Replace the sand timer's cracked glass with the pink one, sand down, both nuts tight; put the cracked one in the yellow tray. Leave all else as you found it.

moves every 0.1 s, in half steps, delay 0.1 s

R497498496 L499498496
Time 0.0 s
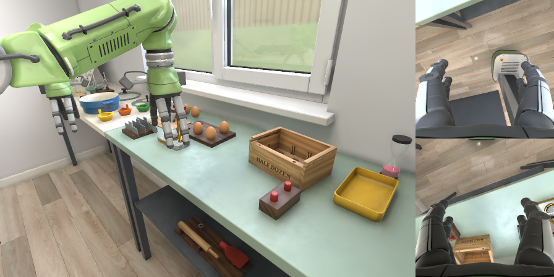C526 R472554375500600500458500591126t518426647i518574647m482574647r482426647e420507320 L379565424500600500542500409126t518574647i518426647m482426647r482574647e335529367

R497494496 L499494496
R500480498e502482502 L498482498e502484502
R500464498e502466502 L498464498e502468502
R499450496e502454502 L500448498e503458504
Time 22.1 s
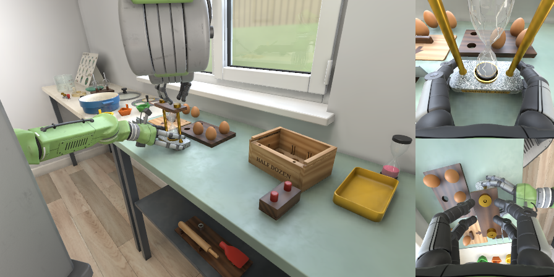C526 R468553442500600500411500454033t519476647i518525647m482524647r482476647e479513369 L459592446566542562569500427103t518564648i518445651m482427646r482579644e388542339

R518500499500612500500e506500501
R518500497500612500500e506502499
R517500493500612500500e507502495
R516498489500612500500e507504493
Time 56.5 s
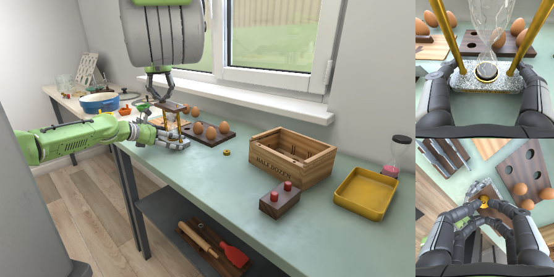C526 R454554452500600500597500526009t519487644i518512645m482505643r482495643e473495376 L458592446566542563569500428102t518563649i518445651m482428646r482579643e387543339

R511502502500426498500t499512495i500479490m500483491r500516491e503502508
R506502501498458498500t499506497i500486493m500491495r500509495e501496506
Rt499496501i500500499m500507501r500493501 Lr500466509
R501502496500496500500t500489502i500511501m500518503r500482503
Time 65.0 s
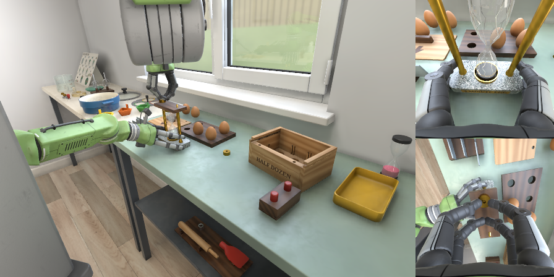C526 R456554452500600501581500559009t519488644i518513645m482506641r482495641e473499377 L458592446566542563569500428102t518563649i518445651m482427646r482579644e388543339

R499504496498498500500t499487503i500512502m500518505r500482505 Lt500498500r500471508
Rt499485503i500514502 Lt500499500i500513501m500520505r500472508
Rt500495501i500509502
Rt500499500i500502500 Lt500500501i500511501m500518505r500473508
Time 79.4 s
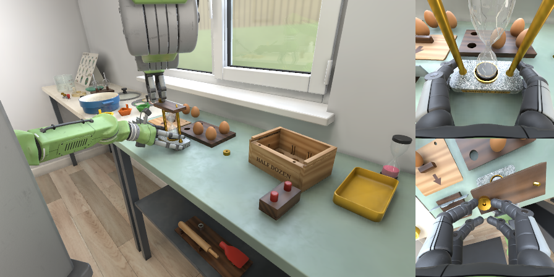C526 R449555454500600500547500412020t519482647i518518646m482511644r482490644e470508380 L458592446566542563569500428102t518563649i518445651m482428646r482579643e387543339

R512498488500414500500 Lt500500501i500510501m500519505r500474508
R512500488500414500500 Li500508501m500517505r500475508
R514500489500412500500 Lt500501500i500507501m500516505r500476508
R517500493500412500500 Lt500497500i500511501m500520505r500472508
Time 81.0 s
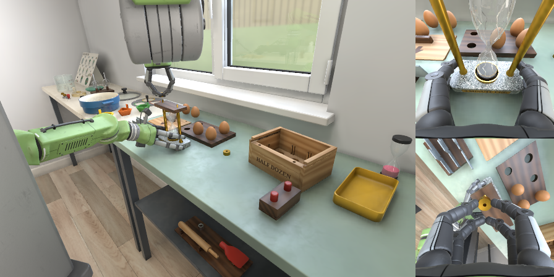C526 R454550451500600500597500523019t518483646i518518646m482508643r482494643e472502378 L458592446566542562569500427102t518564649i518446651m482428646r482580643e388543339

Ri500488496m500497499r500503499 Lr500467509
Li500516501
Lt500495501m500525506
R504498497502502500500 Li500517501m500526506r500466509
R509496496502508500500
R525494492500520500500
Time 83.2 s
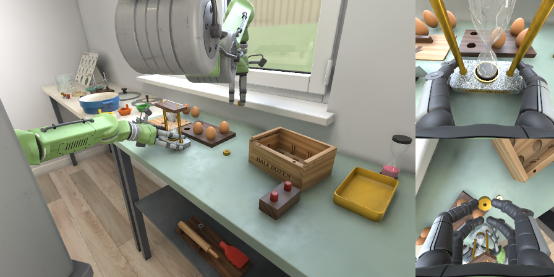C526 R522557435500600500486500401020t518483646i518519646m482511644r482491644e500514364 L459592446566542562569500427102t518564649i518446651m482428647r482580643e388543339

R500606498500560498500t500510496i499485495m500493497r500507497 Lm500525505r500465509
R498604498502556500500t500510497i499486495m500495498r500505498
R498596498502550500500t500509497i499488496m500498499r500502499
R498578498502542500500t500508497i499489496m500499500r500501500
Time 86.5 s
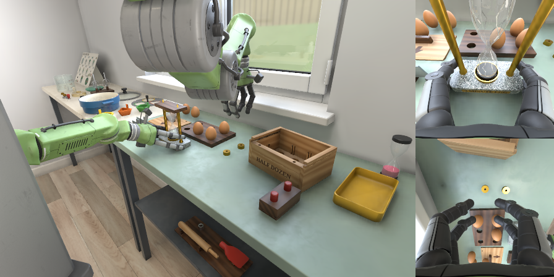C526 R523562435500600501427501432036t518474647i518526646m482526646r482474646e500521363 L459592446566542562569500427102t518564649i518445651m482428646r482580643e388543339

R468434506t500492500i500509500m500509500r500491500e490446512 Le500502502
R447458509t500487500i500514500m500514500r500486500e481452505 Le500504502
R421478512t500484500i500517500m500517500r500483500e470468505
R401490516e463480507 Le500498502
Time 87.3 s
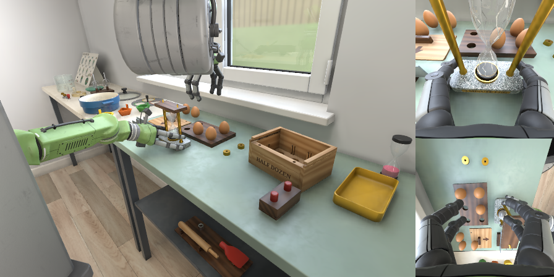C526 R492549441501600500426501433075t518455647i518545647m482546646r482455646e489509367 L459592446566542562569500427102t518564649i518445651m482428646r482580643e388543339

R391498517
R397498516
R413500513500502502500
R433502510
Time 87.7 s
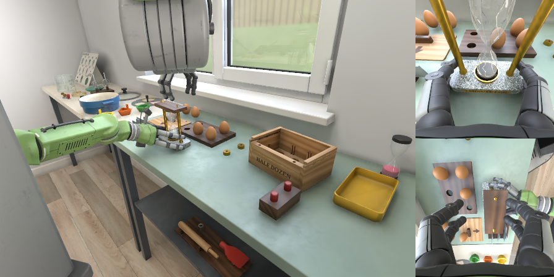C526 R469549445501600500426500433075t518454647i518545647m482546646r482454646e480509371 L459592446566542562569500427102t518564649i518445651m482428646r482580643e388543339

R458516505
R478530502
R494536499
R500536498
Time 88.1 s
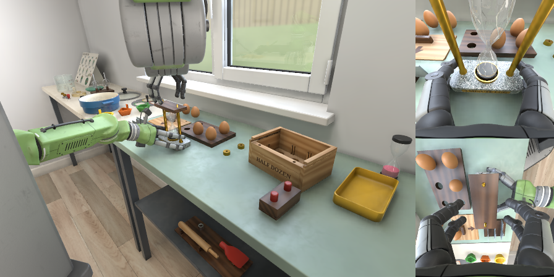C526 R461554447500600500425500433075t518454647i518545647m482546646r482454646e476510374 L458592446566542562569500427102t518564649i518445651m482428646r482580643e388543339

R502530498
R502522498
R502510498
R502502498
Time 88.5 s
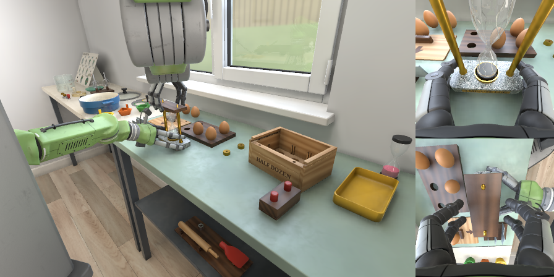C526 R461560447500600500425500433075t518454647i518545647m482546646r482454646e476513373 L458592446566542562569500427102t518564649i518445651m482428646r482580643e388543339

hold
Rt500503500i500497500m500497500r500503500
Rt500508500i500492500m500491500r500509500
Rt500512500i500488500m500488500r500512500
Rt500503500i500495500m500495500r500505500
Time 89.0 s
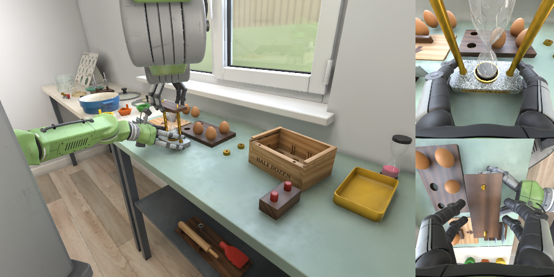C526 R461560447500600500425500433065t518460647i518541647m482541646r482459646e476514373 L458592446566542562569500427102t518564649i518445651m482428646r482580643e388543339

Rt500514497i500479496m500479496r500521496
Rt500504500i500497500m500497500r500503500
Rt500509498i500489498m500488498r500512498
Rt500518495i500475493m500475493r500526493
Rt500523493i500467489m500467489r500533489
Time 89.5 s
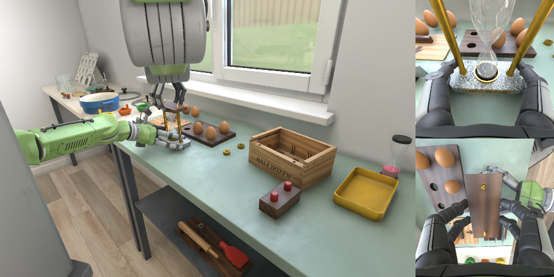C526 R461560447500600500425500433051t518466646i518534646m482534646r482467646e476514373 L458592446566542562569500427102t518564649i518445651m482428646r482580643e388543339

Rt500519495i500471492m500471492r500528492
Rt500516497i500476494m500475494r500524494
Rt500514497i500479495m500479495r500521495
Rt500512498i500481496m500481496r500519496
Rt500511498i500483497m500483497r500516497
R500490498t500510498i500484497m500484497
R500482498i500485497r500515497
R502474498t500510498
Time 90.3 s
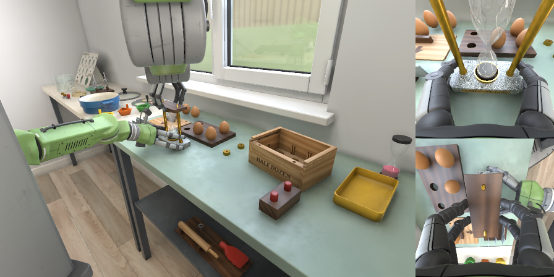C526 R461560447500600500425500433051t518466646i518533646m482534646r482467646e476513373 L459592446566542562569500427102t518564649i518445651m482428646r482580643e388543339

R501470496m500485497
R501466496
R501462496
R505462491
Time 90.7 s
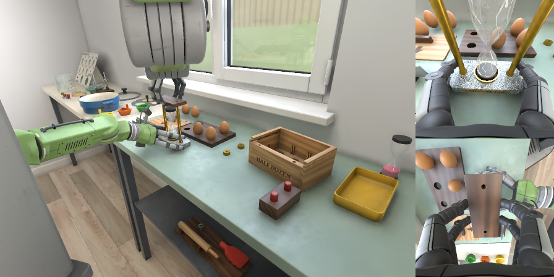C526 R461554447500600500425500433051t518466646i518533646m482534646r482467646e476511373 L458592446566542562569500427102t518564649i518445651m482428646r482580643e388543339

R511466484
R525478467e513486471 Le500502502
R538490449e520492452 Le500504502
R549498430e525496435 Le500504502
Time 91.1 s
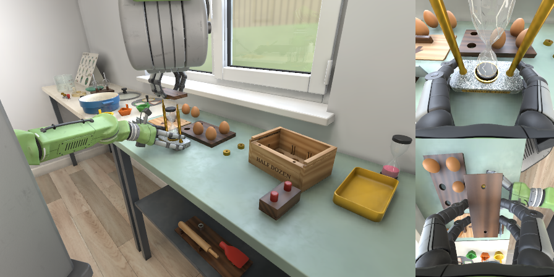C526 R464547444500600501425500433051t518466646i518533646m482534646r482467646e477508371 L458592446566542562569500427102t518564649i518445651m482428646r482580643e388543339

R559498420500498500500e529496422 Le498502502
R564498413
R565500411
R561508418
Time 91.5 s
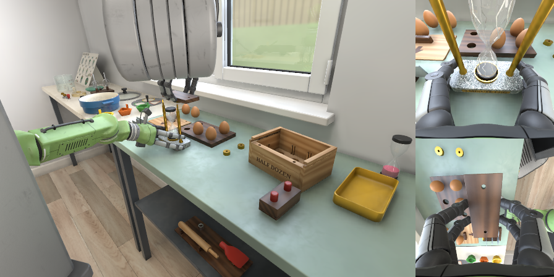C526 R475547428499600501426500433051t518466646i518533646m482534646r482467646e483508354 L458592446566542562569500427102t518564649i518445651m482428646r482579643e388543339

R554518427498498498500
R541536444
R528558461 Lt500498500
R515582479
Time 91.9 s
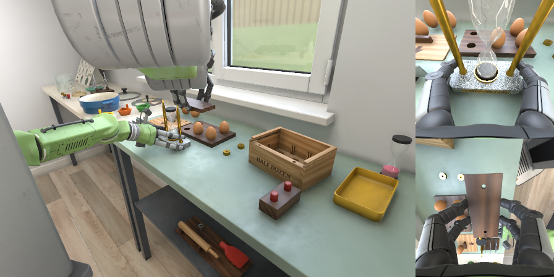C526 R486551413500600501427500432051t518466646i518533646m482534646r482467646e486511339 L459592446566542562569500427102t518563649i518445651m482428646r482579643e388543339

R505598491 Li500514501
R502604498 Li500513501r500468509
R500604498 Lm500521505
R500598498 Lt500499500i500512501r500469508
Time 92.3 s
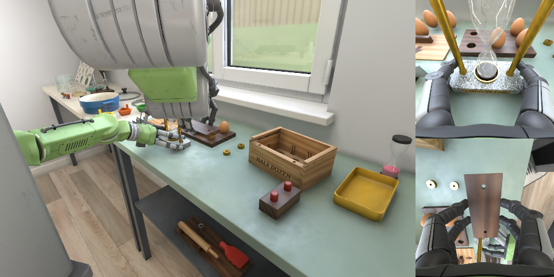C526 R489570411500600500427500432051t518466646i518533646m482534646r482467646e487522335 L459592446566542562569500427103t518564649i518445651m482428646r482579643e388543339

R500586498 Li500511501m500520505
R498566498 Lr500470508
R498550498
R500532498502498500500 Lm500520505
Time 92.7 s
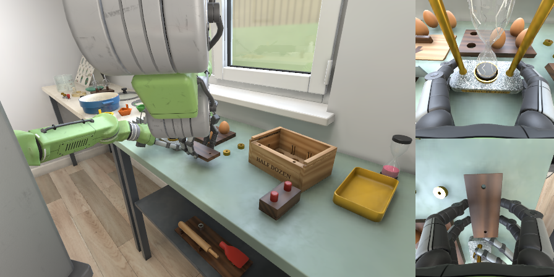C526 R489589411500600500427500432051t518466646i518533646m482534646r482467646e487529334 L459592446566542562569500427103t518564648i518445651m482427646r482579643e388543339

R500520498 Li500511501r500471508
R500508498
R500502498t500507499i500489498m500488498r500511498
Rt500502500i500496500m500496500r500504500 Lm500519505
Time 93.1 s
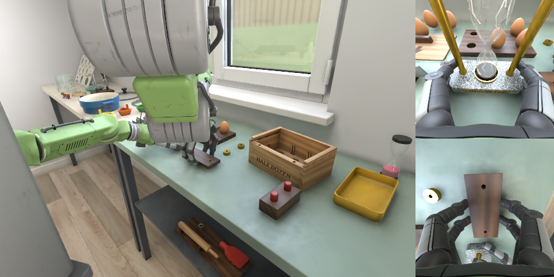C526 R489594411500600500427500432051t518466646i518533646m482534646r482467646e487530334 L459592446566542562569500427103t518564648i518445651m482427646r482579643e388543339

Rt500499500i500501500m500501500r500499500
Rt500499500i500501500m500501500r500499500 Lr500472508
Rt500499500i500502500m500502500r500499500
Rt500498500i500502500m500502500r500498500
Rt500494500i500506500m500505500r500494500
Rt500492500i500508500m500508500r500492500
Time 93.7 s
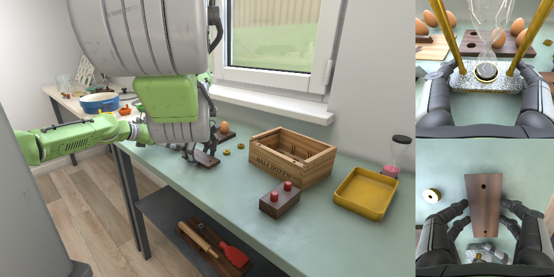C526 R489594411500600500427500432056t518464647i518536647m482536647r482464647e487530334 L459592446566542562569500427103t518564648i518445651m482427646r482579643e388543339

hold
hold
hold
hold
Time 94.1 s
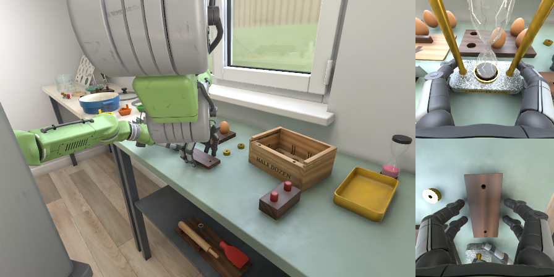C526 R489594411500600500427500432071t518456647i518543647m482544647r482457647e487530334 L459592446566542562569500427103t518564648i518445651m482427646r482579643e388543339

R500490498
R500478498
R500456498
R500438498
R500416498
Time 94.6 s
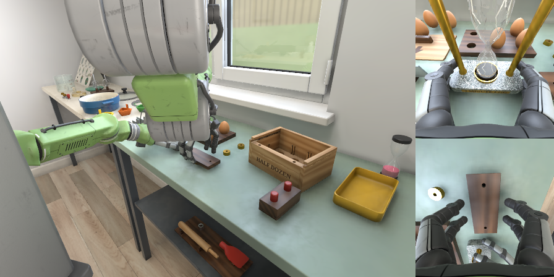C526 R489590411500600501427500432071t518456647i518543647m482544647r482457647e487529333 L459592446566542562569500427103t518564648i518445651m482427646r482579643e388543339

R500398498
R500388498
R498390498498502500500
R494398503
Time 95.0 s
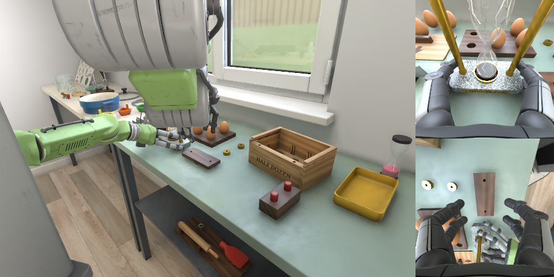C526 R489570411500600501427501432071t518456647i518544647m482544647r482457647e487523335 L459592446566542562569500427103t518564648i518445651m482427646r482579643e388543339

R490412510t500503500i500497500m500497500r500503500
R478436526t500508500i500492500m500492500r500508500 Li500510501
R463460545t500501500i500498500m500498500r500502500
R449482566t500510498i500486498m500486498r500514498
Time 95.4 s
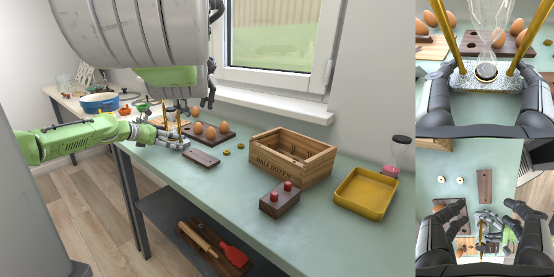C526 R486551414500600501427500432065t518459647i518541647m482541647r482459647e486513340 L459592446566542562569500427103t518564648i518445651m482427646r482579643e388543339

R439494580t500502500i500498500m500498500r500502500e480482581
R432498587500502500500t500505500i500495500m500495500r500505500e475480586 Lr500473508
R430498588t500505499i500492499m500492499r500508499 Li500511501m500520505r500472508
R435498581t500518496i500475493m500475493r500525493 Lt500499501
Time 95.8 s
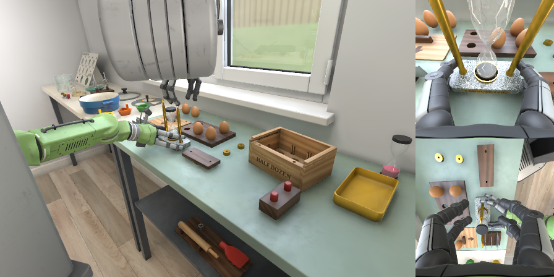C526 R474549430501600499426500433053t518465646i518534646m482534646r482466646e482508357 L459592446566542562569500427103t518564648i518445651m482427646r482579643e388544339

R445500569t500502500i500498500m500498500r500502500
R460514550504502501500t500496502i500508502m500508502r500492502 Li500512501m500521505
R473526533m500513504 Lt500496501i500515501m500524506r500469509
R488528514 Lt500494501i500517501m500526506r500466509
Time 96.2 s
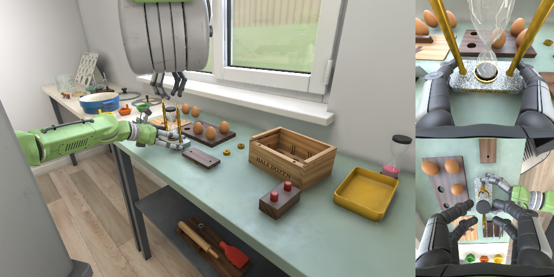C526 R463550445501600499426500433038t518471646i518525645m482526645r482475645e477505372 L459592446566542562569500427103t518564649i518445651m482427646r482579643e387544339

R498524502 Li500518501m500527506r500465509
R502514498
R502504498 Lt500496501r500467509
Lt500497501i500517501m500525506
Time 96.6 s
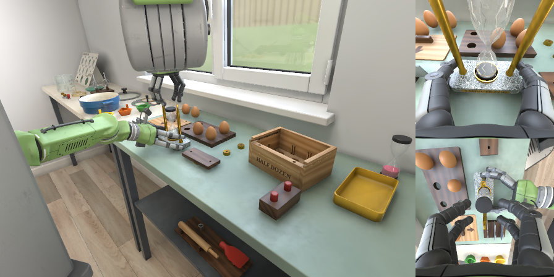C526 R461555447500600500425500433047t518468647i518532646m482532647r482468646e476508373 L458592446566542562569500427102t518563649i518445651m482427646r482579644e387544339

Li500516501m500524506r500468509
Lt500497500i500515501
Lr500469508
hold
Lt500498500i500514501
R501500496 Lt500499500i500512501m500521505r500472508
R502506498 Lt500500501i500511501m500520505
R504514497 Li500510501m500519505r500473508
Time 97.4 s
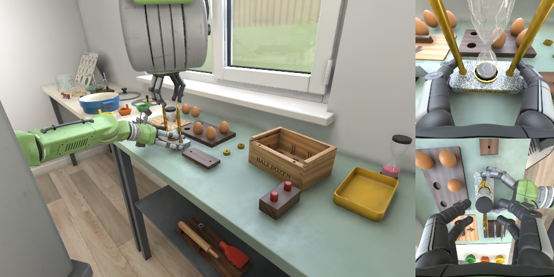C526 R461555447500600500425500433047t518468647i518532646m482532647r482468646e476508373 L458592446566542562569500427103t518563648i518445651m482427646r482579644e387544339

R502524498 Lr500474508
R502528498 Lt500497500i500514501m500524506r500470508
R500526498 Lt500494501i500519501m500528506r500466509
R502520498 Lt500493501i500520501m500529506r500464509
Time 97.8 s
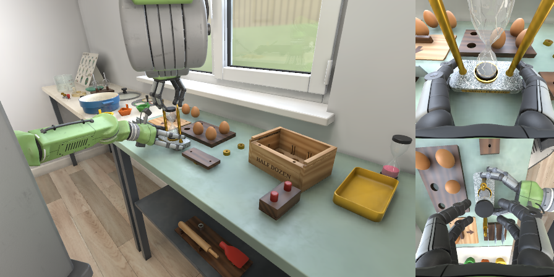C526 R461560447500600500425500433047t518468647i518532646m482532647r482468646e476510372 L458592446566542562569500427103t518564649i518445651m482427646r482579644e387544339

Lt500495501i500519501r500465509
R502502498 Li500518501m500528506r500466509
Lt500497501i500517501m500526506r500467509
Rt500506500i500495500m500494500r500505500 Li500516501r500468508
Rt500512500i500489500m500488500r500511500 Lt500497500m500525506r500469508
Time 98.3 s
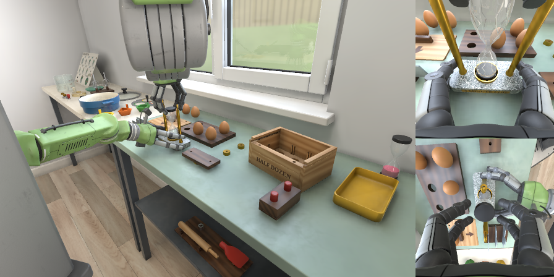C526 R461563447500600500425500433047t518468647i518532646m482532647r482468646e476512372 L458592446566542562569500427102t518563649i518445651m482427646r482579644e387544339

Ri500488500r500511500 Li500515501
Rt500508498i500489498m500488497r500511498 Li500516501m500526506
Rt500502500i500499500m500498500r500501500 Li500515501m500525505
Rt500504499i500496499m500495499r500505499 Lt500499500i500514501m500523505r500471508
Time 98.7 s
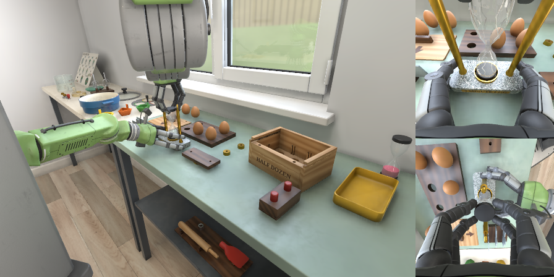C526 R461563447500600500425500433024t518480646i518520646m482520646r482479646e476512372 L458592446566542562569500427102t518563649i518445651m482427646r482579644e387544339

Rt500508498i500490497m500489497r500510497 Li500512501m500521505r500472508
Rt500510497i500486496m500485495r500514496 Lt500500501i500511501m500520505r500473508
Rt500507498i500491497m500489496r500509497 Li500510501m500519505r500474508
Rt500502499i500498499m500496498r500503499 Lt500501500i500509501m500518505r500475508
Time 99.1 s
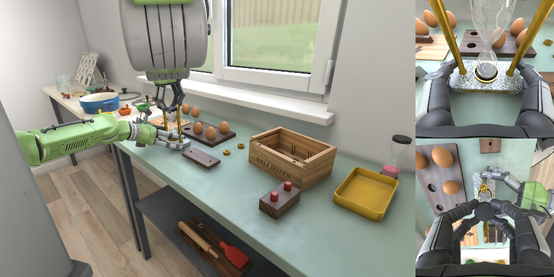C526 R461563447500600500425500433017t519483646i518517645m482517646r482483645e476512372 L458592446566542562569500427103t518564649i518445651m482427646r482579643e387544339

Rt500501500i500499500m500498499r500501500 Lt500497500i500513501m500523505r500471508
R500494498i500499500 Lt500494501i500518501m500527506r500467509
R500488498t500501500i500501500m500499500r500501500
R500478498t500500499r500500499 Lt500496501i500517501m500526506r500468509
R501470496i500501500m500499500r500499500 Lt500497500i500516501m500525505r500469508
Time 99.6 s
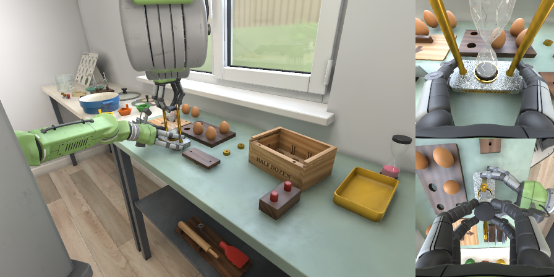C526 R461562447500600500425500433020t519482646i518519646m482518646r482481646e476511372 L458592446566542562569500427102t518563649i518445651m482428646r482579644e387544339

R499456496t499500500m500500499 Lt500498500i500515501m500524505r500470508
R499440496t499501500i500499500m500498499r500501500
R502424500t500503499i500496499m500495499r500504499 Lt500499500i500513501m500522505r500472508
R507420505m500495499r500505499 Li500511501m500520505r500473508
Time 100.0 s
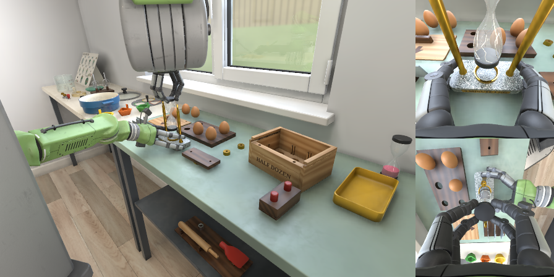C526 R461551447500600500425500433021t518481646i518519646m482519646r482481646e476507373 L459592446566542562569500427102t518563649i518445651m482428646r482579643e387544339

R521426517t500504499i500496499 Lt500500501i500510501m500519505r500474508
R540442533t500503499i500497499r500503499 Lt500501500i500509501m500518505r500475508
R560458540m500497499
R575468535500504500500 Lt500497500i500513501m500522505r500471508
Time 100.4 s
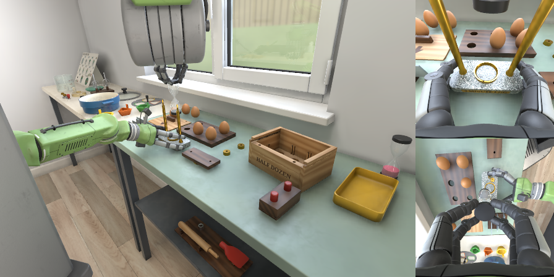C526 R467538452500600500425500433020t519482646i518518646m482518646r482482646e477497378 L458592446566542562569500427104t518565649i518445651m482427646r482579643e388544339

R586476515500512500500t500501500i500499500r500501500 Lt500496501i500515502m500524506r500470509
R596486489500520500500m500498500
R600494470500524500500 Li500514501m500523505r500471508
R603496461502524500500t499501500i501500500m500499500r500501500e544500472
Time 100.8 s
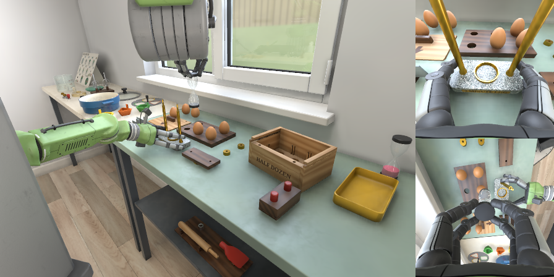C526 R486534454500600500419499441020t519482646i518518646m482518646r482481646e485493381 L458592446566542562569500427102t518564649i518445651m482428646r482580643e387544338

R601496460500524498500t499500500r501500500e543492466 Li500516501m500525506r500469509e503494506
R600496458500526498500i500501500e539496469 Lt500496501
R599498454500528500500m500500499e539500471 Le500502502
R597498452500528500500r500499500e537494467 Lt500497501e500504502
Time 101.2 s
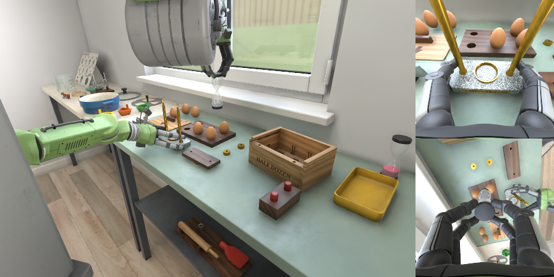C526 R507533446500600501409500457022t518481647i518519646m482519647r482481646e494493374 L459592446566542562569500427102t518563649i518445651m482428646r482579643e388543339

R596500448498526498500e535494467 Lm500524506
R593500443498526498500m500499500e533500468
R591500439500528500500t500502500i500498500m500497500r500502500e531504466 Lm500525506r500468509
R588500438500528500500t500502499i500497499m500496499r500503499 Lt500496501i500517501m500526506r500467509
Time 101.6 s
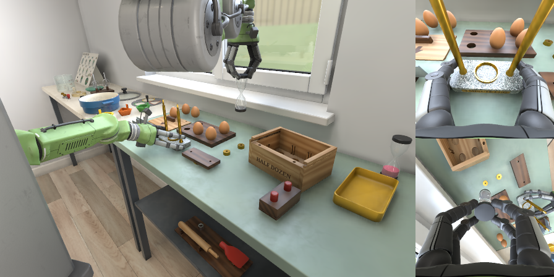C526 R528533435500600500403500476022t518481647i518519646m482519646r482480646e502492366 L459592446566542562569500427102t518564649i518445651m482428646r482579643e388543339

R586500434500528498500t500503499 Lt500495501i500518501m500527506r500466509
R583502430498528498500t500502499m500497499
R581502429498530498500i500499500m500498500r500501500
R578502425500530498500t500501500i500500501
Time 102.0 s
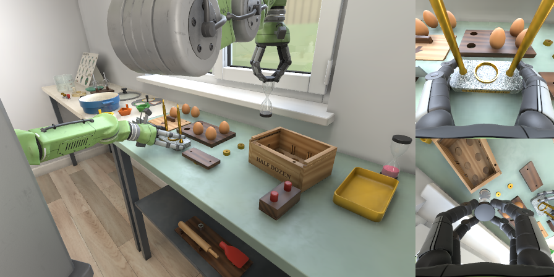C526 R546534421500600500400500497020t518482646i518518646m482518646r482481646e508494358 L459592446566542562569500427102t518563649i518445651m482428646r482579643e388543339

R575504422500530500500m500499500r500500501
R571506420498530500500
R569504419498530498500t500501500
R566504415500530498500
